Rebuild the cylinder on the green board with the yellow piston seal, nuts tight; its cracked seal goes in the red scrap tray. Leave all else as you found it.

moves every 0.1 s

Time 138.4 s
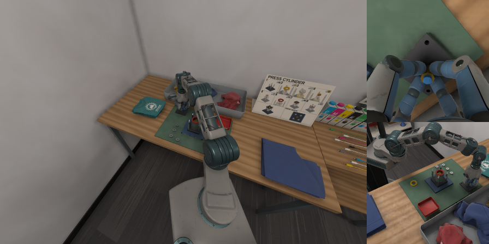C550 R496668432500600500539500592015t500483656i517500656m500517657r483500658e517583366

R500504500m499466476
Rm499466476
Rm498466476r536500475
R500499500m498466476
Rm498466476
Rm498466476
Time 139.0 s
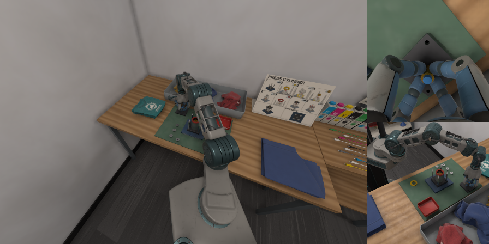C550 R496668433501600500539500592015t500483656i517500656m500517657r483500658e517584366

Rm498466476
Rm498466476
R501499500m498466476
Rm498466476
Rm498466476
Rm498466476
Rm498466476
R500500500t500517491i474500484m498473484r529500483
Rt500506497i491500495m499490495r510500495
Rt500499500i501500500m500501500r499500500
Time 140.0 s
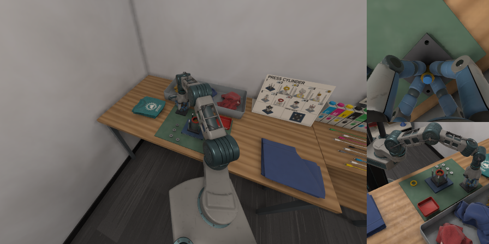C550 R496669433501600500539500592016t500482657i517500657m500517657r482500658e517584367

Rt500497500i503500500m500503500r497500500
Rt500495500i504500500m500505500r495500500
Rt500482500i517500500m500518500r481500499
Rt500474500i526500500m500527500r473500499
Rt500480500i522500500m500522500r479500499
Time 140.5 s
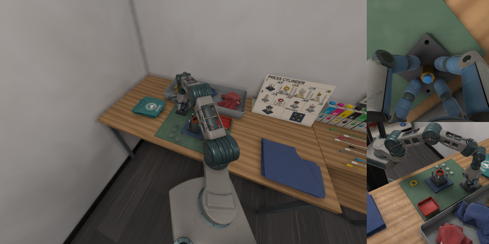C550 R496668433500600500539500592050t500464657i533500657m500533658r466500658e517584367

Rt500490500i513500500
Rm500504500
Rr499500500
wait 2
R500496499
R500491499
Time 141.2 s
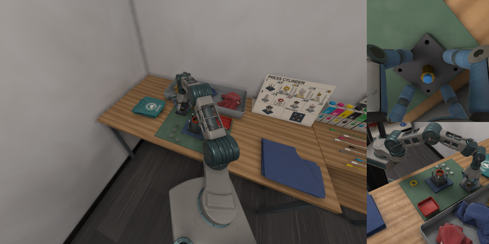C550 R496668433500600500539500592072t500455657i545500657m500545658r455500657e518583366

R500483500
R501477499
R503467495
R506458489e509477486
R509454481e514471480
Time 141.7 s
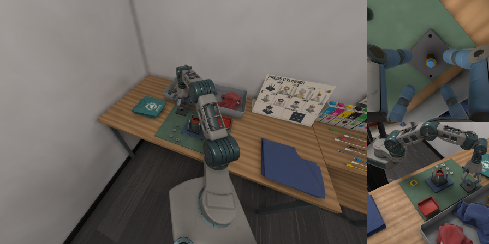C550 R498653430500600500539500592072t500455657i545500657m500545658r455500657e520576362

R512455476
R513457473
R514459470
R517469464
R520480458
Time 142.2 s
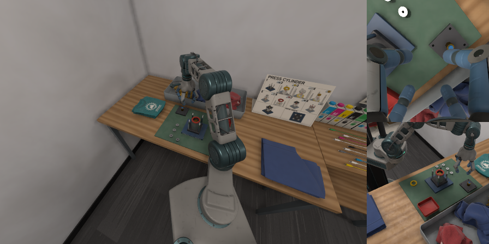C550 R505632415500600501539499592072t500455657i545500657m500545658r455500657e529558347

R522489454
R523495452
R523498454
R521498458
R516498466
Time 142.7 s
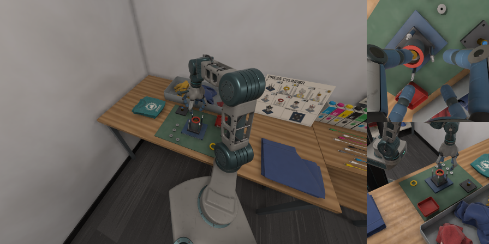C550 R516628392500600501539499592072t500455657i545500657m500545658r455500657e541547325

R512499475
R506500487
hold
hold
R500500500
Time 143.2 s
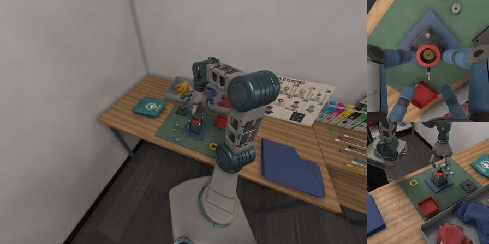C550 R520628385500600500539500592072t500455657i545500657m500545658r455500657e545545319

hold
R500507500
R499520501
R499533501e501504510
R500543500
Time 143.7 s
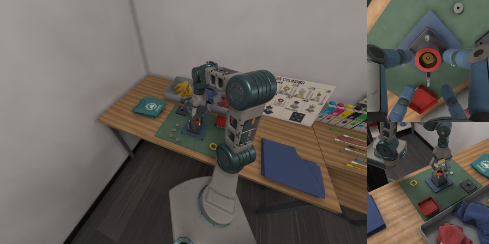C550 R519636385501600500539500592072t500455657i545500657m500545658r455500657e545546322

R501545500
R499540500
R500530500501500501500
R501519499
R501511499
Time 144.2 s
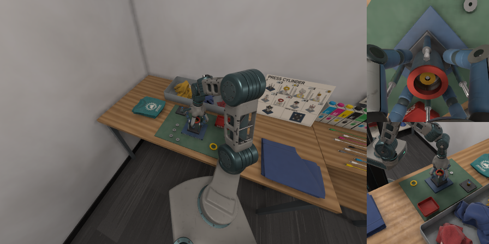C550 R520654385500600500539500592072t500455657i545500657m500545658r455500657e542549329

R499508500
R500506500
hold
hold
hold
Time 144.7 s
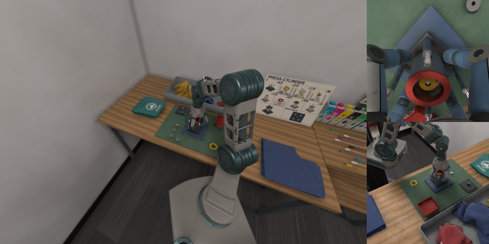C550 R520657385500600500539500592072t500455657i545500657m500545658r455500657e542550330

Rt500504500i495500500m500495500r504500500
hold
Rt500504500m500495500r504500500
Rt500504500i496500500m500495500r504500500
Rt500504500i496500500m500495500r504500500
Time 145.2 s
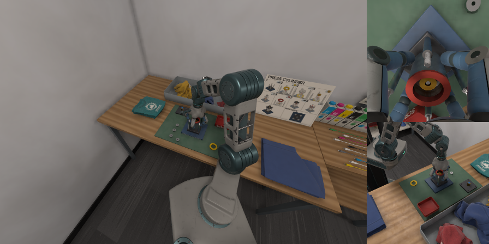C550 R520657385500600500539500592060t500460657i540500657m500539658r460500657e542550330

Rt500504500i496500500m500495500r504500500
Rt500504500i496500500m500495499r504500500
Rt500501500i496500500m500500499r504500500
Ri499500500m500498499r500500501
Rt500505498i491500497m500489497r508500498
Rt500512496i482500493m500480493r517500494
Rt500515495i477500491m500475491r523500491
R500499500
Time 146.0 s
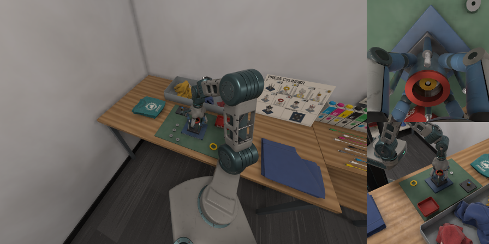C550 R520657385500600500539500592052t500464657i535500657m500535657r464500657e542550330

R500495500
R500490500m500477491
R500487500
R500487500
R499487501
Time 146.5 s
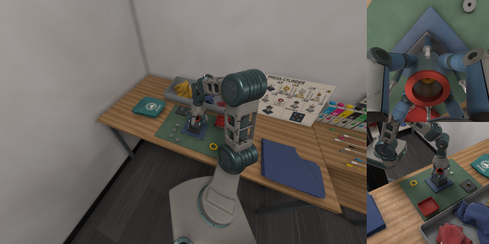C550 R520652385500600500539500592052t500464657i535500657m500535657r464500657e543549328

R500488500
R500488500
R500488500
R500487500
R500484500
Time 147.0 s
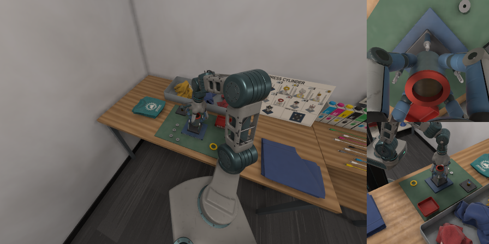C550 R520646385500600500539500592052t500464657i535500657m500535657r464500657e544547325

R500476500
R500467501
R500459505
R501457513
R502473530
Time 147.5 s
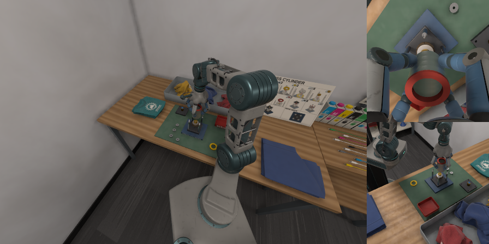C550 R520628388499600501539500592052t500464657i535500657m500535657r464500657e545546322

R503492546
R504505554
R505510554
R505519548
R503531543
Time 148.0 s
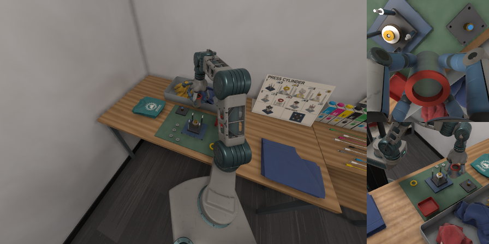C550 R522629413500600499539501592052t500464657i535500657m500535657r464500657e538556344

R502541535
R502547527e497526527
R501550516e500523520
R500550508
R500543503
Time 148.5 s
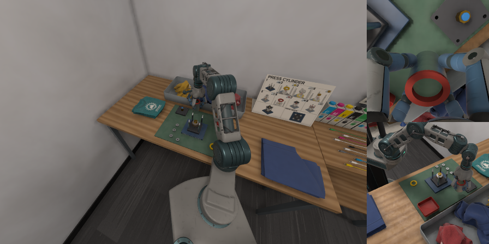C550 R522654425500600499539501592052t500464657i535500657m500535657r464500657e536569358

R500533501
R500521500
R500513499
R500508500r522499491
R500506500
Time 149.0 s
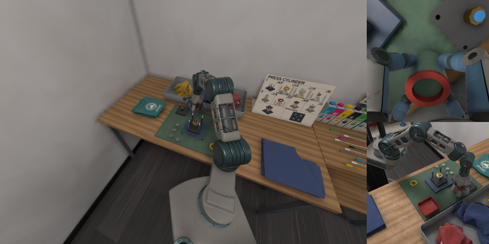C550 R522665426500600500539500592052t500464657i535500657m500535657r464500657e536572360

R500504500
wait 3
Rt500507498i489500496m500488496r512500496
Rt500500501i499500500m500500499r499500500
Rt500498500i502500500m500502500r498500500
Rt500496500i504500500m500504500r496500500
Rt500492500i508500500m500509500r493500500
